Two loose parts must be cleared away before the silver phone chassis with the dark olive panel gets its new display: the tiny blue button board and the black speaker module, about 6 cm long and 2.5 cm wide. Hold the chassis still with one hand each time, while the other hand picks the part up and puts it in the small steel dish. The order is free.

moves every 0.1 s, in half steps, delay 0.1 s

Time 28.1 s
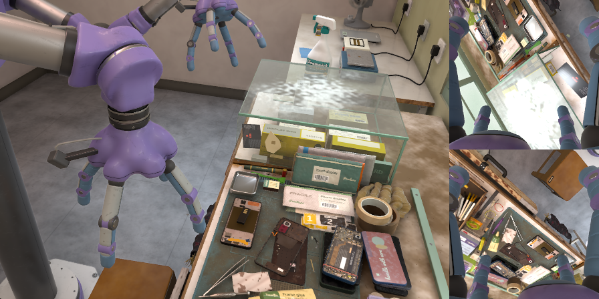C534 R470616375500600500527500596196t500390679i609500679m500609679r391500679 L507597520527577443408539508196t500610679i610500679m500390679r390500679

hold
Ri503500499r497500499
Ri513500494r487500494
Ri523500489r477500489
Ri526500486r474500486
Ri522500486r478500486
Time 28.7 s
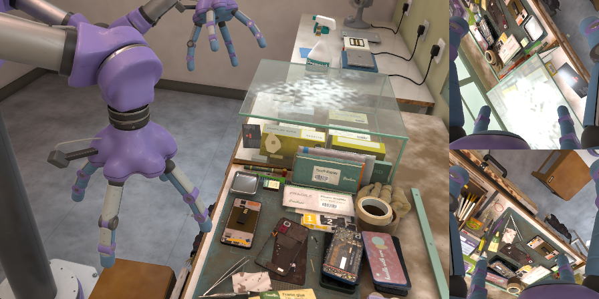C534 R470616375500600500527500596196t500390679i626500672m500609679r374500672 L507597520527577443408539508196t500610679i610500679m500390679r390500679

Ri515500488r485500488
hold
hold
hold
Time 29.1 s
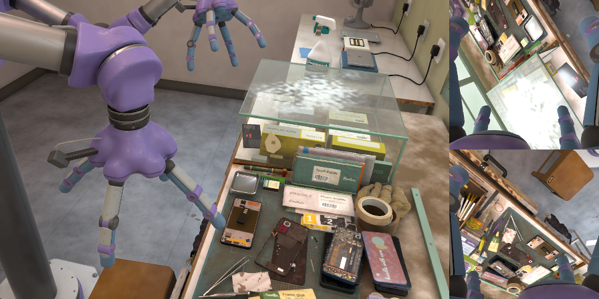C534 R470616375500600500527500596196t500390679i644500658m500609679r356500658 L507597520527577443408539508196t500610679i610500679m500390679r390500679

Lt500502499i502500499m500498499r498500499
Lt500510494i510500495m500490495r490500495
Lt500519488i520500489m500480489r480500489
Lt500523483i524500485m500476485r476500485
Lt500517486i520500487m500480487r480500487
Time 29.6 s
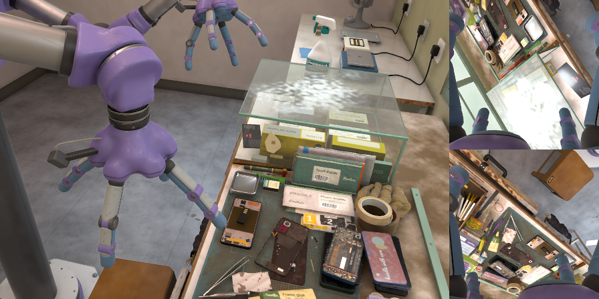C534 R470616375500600500527500596196t500390679i646500657m500609679r354500657 L507597520527577443408539508196t500616675i615500676m500385676r385500676

Lt500510491
Lt500503496
Lt500501499
Rt500501500m500499500
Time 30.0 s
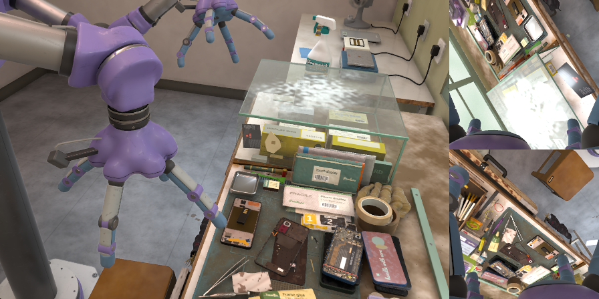C534 R470616375500600500527500596196t500390679i646500657m500609679r354500657 L507597520527577443408539508196t500637659i638500662m500362662r362500662

Rt500512500m500488500 L498502496499500502500
R499500504501498496500t500512500 L497506490496500505500
R500500507500498493500t500510500m500489500 L494514481496500509500
R500500510501498488500t500506499m500490499 L490518470492500514500
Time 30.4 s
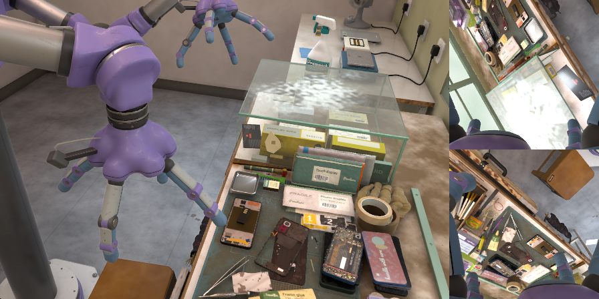C534 R470616376502600500526499597177t500402679i646500657m500598679r354500657 L507598519525577442407537508196t500637659i638500662m500362662r362500662

R505506516502500487500t500505500m500489500 L487526461489502519500
R507514520503500485500t500506500m500489500 L482532450487502525500
R510526520505502486500t500507500m500488500 L480536446487500528500
R511540518507504488500t500508500m500489500 L477536444486500529500
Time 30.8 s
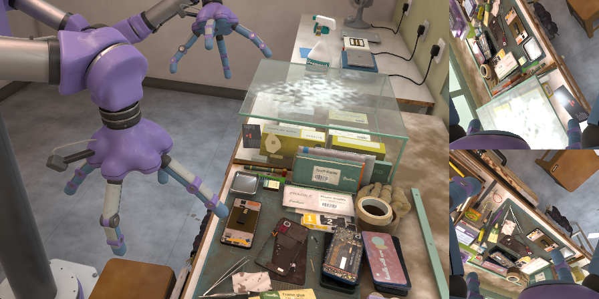C534 R472618379512599502526495597158t500409679i646500657m500586679r354500657 L503604509513575435403522506196t500637659i638500662m500362662r362500662

R512548514505504489500t500508500m500496500 L474536444485502531500
R513552512504504491500t500508500m500497500 L473536446485502531500
R512552511504504491500t500508500 L473536446486500529500
R510548510503504492500t500500501i499500501m500492500r501500501 L472536447488500531500
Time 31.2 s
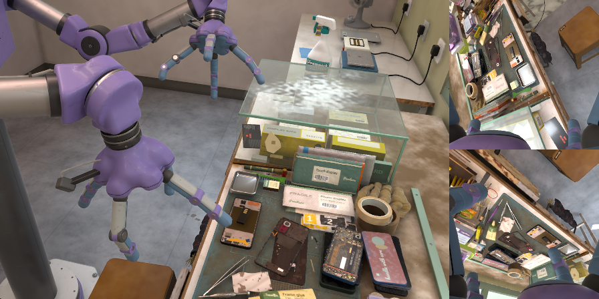C534 R474628382519598505528489595140t500419679i646500657m500578679r354500657 L497611497497569428400500505196t500637659i638500662m500362662r362500662

R512546511503504492500t500511500i497500503m500474497r503500503 L469534448486502532500
R513546509503504492500t500502500i501500500m500501500r499500500 L469532448486502532500
R515546511503506492500m500507500 L468532449488502531500
R516546512503506492500m500514501 L468534452489502532500
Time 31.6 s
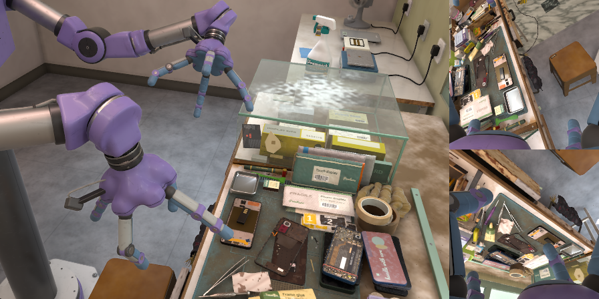C534 R477638384524597508530485594122t500426679i645500658m500567679r355500658 L490618485481559422403478507196t500637659i638500662m500362662r362500662

R518542513503506492500 L467536461489500532500
R522538514503506492500 L470534470490498530500
R530528517503508492500 L472536477490496530500
R535518520500508493500 L476540482491496533500
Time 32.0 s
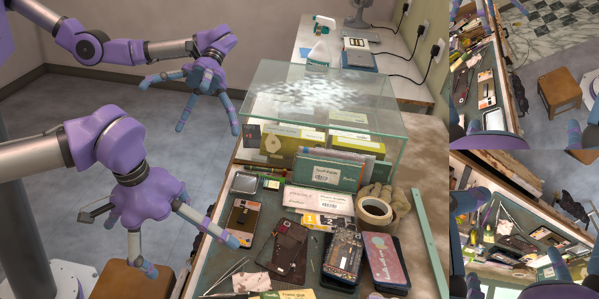C534 R481647387530595509533481592133t500423679i646500657m500576679r354500657 L482625477469547417410457509196t500637659i638500662m500362662r362500662

R543508522499508494500 L475544490492496534500
R550504524501508496500 L479542495494494532500
R556500526500510497500 L481544499492492531500
R559500528497510500500 L483544500492492531500
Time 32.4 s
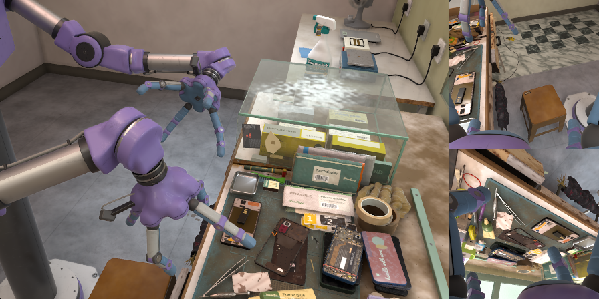C534 R491649392533594508538479590134t500423679i646500657m500576679r354500657 L477634475462534414423436509196t500637659i638500662m500362662r362500662

R562500533496510502500 L483546500494490532500
R564500537496510505500 L483548503495490531500
R567502541494512508500 L485552504493490530500
R569506548492514511500 L486552505493488530500
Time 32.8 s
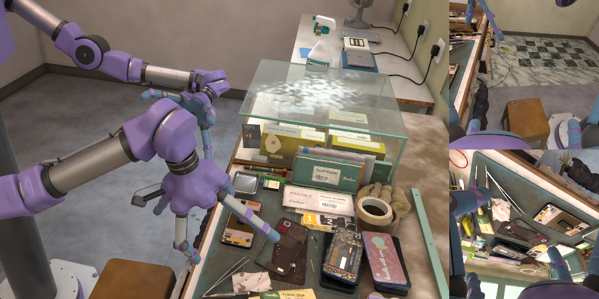C534 R504649399531595505545481587134t500423679i646500657m500576679r354500657 L474643475462520410440421508196t500637659i638500662m500362662r362500662

R564512552492514514500 L488552503495486531500
R555520550494514515500 L486554505495486531500
R545532547495514516500 L488556506496486529500
R536542546498514516500 L488558506496486529500
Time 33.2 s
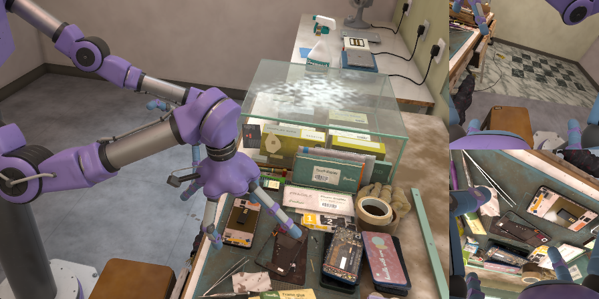C534 R515651408521598499554489584134t500423679i646500657m500576679r354500657 L471653476467509406457410507196t500637659i638500662m500362662r362500662

R527546544499514514500 L489554505496484529500
R522548541499512514500 L492552504497484528500
R516542536501510513500 L491548506500486524500
R513534529501508508500 L494538505500488520500
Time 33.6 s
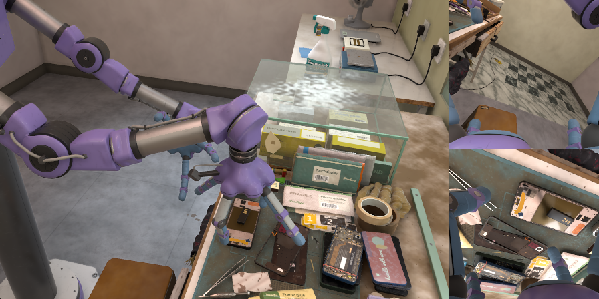C534 R521661418509600497562496578134t500423679i646500657m500576679r354500657 L469664477476500403476403506196t500637659i638500662m500362662r362500662

R509526521499506504500 L493528502499492514500
R505516514498504503500 L496518499499494509500
R501510508 L500510500500496507500
R500502503500502500500
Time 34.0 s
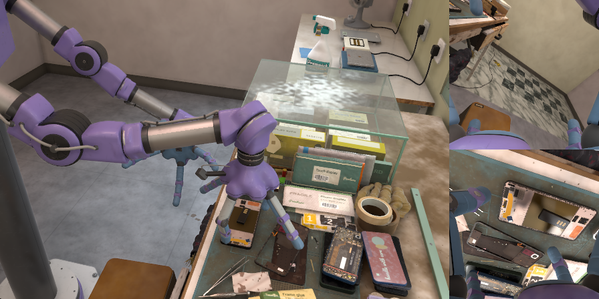C534 R523667423503600497566501575134t500423679i646500657m500576679r354500657 L468671477483496401488401506196t500637659i638500662m500362662r362500662

L500502500500500500500
L500502500
hold
hold
